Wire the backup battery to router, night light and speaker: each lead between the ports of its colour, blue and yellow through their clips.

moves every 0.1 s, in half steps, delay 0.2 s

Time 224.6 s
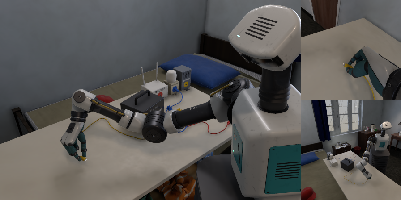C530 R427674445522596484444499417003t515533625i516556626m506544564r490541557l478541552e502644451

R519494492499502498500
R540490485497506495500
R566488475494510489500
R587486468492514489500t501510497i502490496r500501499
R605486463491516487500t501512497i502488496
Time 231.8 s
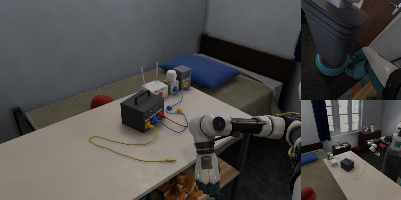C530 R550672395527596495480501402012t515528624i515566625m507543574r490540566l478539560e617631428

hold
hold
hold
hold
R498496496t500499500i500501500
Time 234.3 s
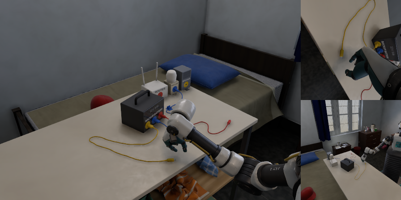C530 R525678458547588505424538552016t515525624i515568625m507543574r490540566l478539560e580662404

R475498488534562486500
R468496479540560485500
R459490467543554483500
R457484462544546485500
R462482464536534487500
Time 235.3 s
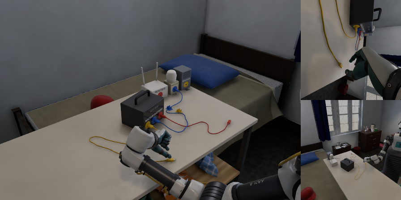C530 R513674451564576506490500600016t515525624i515568625m507543574r490540566l478539560e545663380

hold
hold
hold
R504496498
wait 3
R501504497501500497500t500504499i500497499
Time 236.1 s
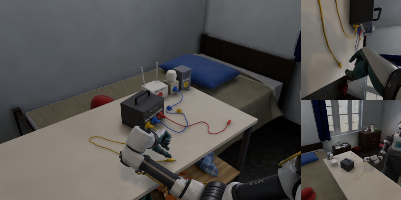C530 R513674451564576506490501600016t515525624i515568625m507543574r490540566l478539560e545663380

R500514496502500492500t501509498i501491498m500500498r500500498l501501498
R500528496502498487500t500504499i500497499m499500500r499500500l501500500
R500536496503498485500t501507499i501493499m500500498r500500498l500500498
R500534496502498487500t501511497i502489497m500500497r500500497l500500497
R503526496500500491500t501513496i502488496l501500497
R504516498t499492502i498508502m500500502r500500502l500500502
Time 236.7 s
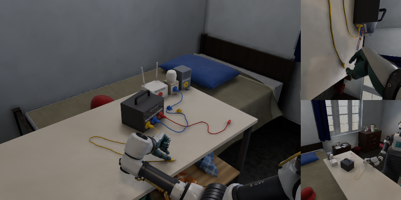C530 R513680450570571508490500599007t516531623i516562624m506543573r490540565l479539559e544663378

R503512496t499487504i497513504m500500502r500501503l500500502
R503510496500500500500t500493504i498511503m500501504r500500503l500500503
Rt502497502i499502501
Rt501508498i501493498m500500501l501500500
Rt502511497i502489498m500500497r500500497l500500498
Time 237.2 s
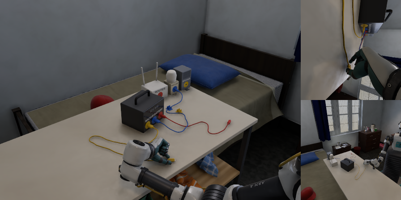C530 R513684450573568508490500599010t514529624i515565625m507543573r490540565l479539559e544664377

Rt502511497i502488497l501500497
R501496497t501508498m500500497r500500497
R501494497t501509498i502490497m500500497r500500497l501500497
R503484496t501510497i502489497m500500497r500500497
R503472496t501509497i501491497m500500497r500500497l500500498
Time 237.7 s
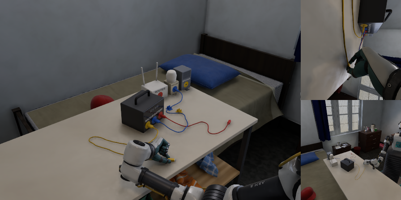C530 R513684450573568508490499599001t515536623i516560625m507544571r490540563l479539557e545664377

R501460497t501505499i500495499m500500497r500500497l500501498
R499454498m500500497
R501458497m500500497r499501498l500501498
R502468499t501507498i501494498l500501499
R502482499
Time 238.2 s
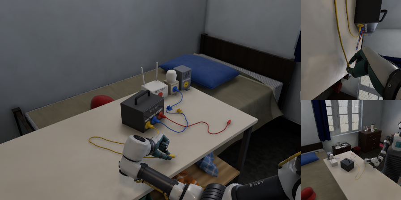C530 R513678450573568508490500599002t515535624i516559625m507544566r491540559l479540553e544663378

Rm500501499r500502499l500501499
hold
hold
R510490492500496500500
R522482486500492500500
R540470478500486500500
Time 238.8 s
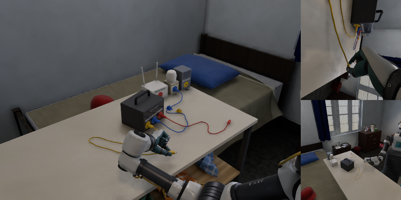C530 R513674450573568508490500599002t515535624i516559625m507545564r490542557l478541551e543662379

R557460471501480497500
R571456463501472497500
R580456459499464498500t501509497i501492498
R584454454500460500500t501511497i501490497r500501499
R584456454500460500500t501512496i502489496m500500499
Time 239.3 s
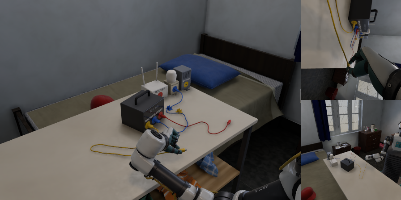C530 R524667446571568519475500597002t515535624i516559625m507545564r490542557l478541551e553670374

R567464464502466499500t501514495i502487495
R546474475502476499500t502512496i502489496
R522486486t502510497i502491497
R506494494499498498500t501506498i501494498
hold
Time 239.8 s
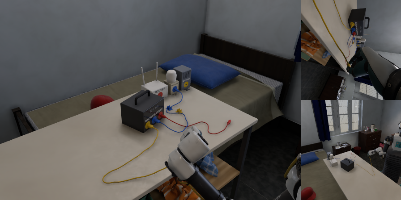C530 R543658437562567541446499584001t515536624i516559625m507545563r490543556l478541551e572679368

hold
Rt501507498
B500499500
B499497501
R501496497 B497494502
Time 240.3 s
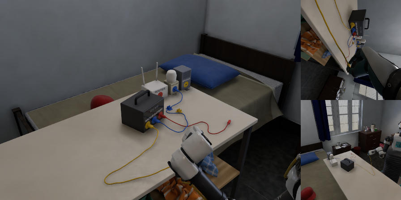C530 R543658437562567541445500583002t515535624i516559625m507545563r490543556l478541551e572679368

B495490503
B494486505
B493483506
B491480507
B490477508
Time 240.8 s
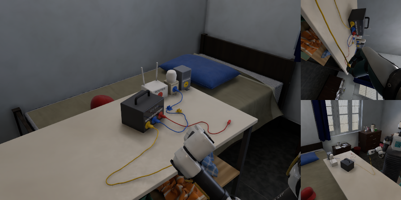C530 R546658439561567541444500583002t515536624i516559625m507545563r490543556l478541551e576679371

B488474509
B487471510
B486468511
B485466512
B484464512
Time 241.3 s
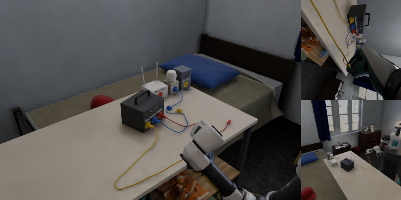C530 R552658447560567543441500581002t515536624i516559625m507545563r490543556l478541551e585679380

B483461513
B482459514
B481457515
B480455515
B480454515
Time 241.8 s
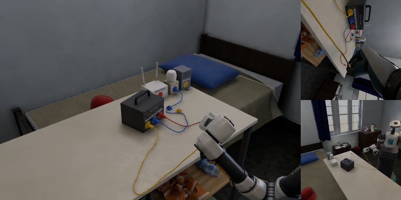C530 R563658460558567546437500578002t515536624i516559625m507545563r490543556l478541551e598679395

B479453516
B479453516
B479452517
B479451517
B479451517
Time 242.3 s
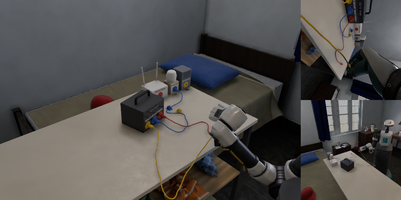C530 R575658477555567550433500574002t515536624i516559625m507545563r490543556l478541551e614679413

B479451517
B479451516
B479453516
B479453516
B480455516
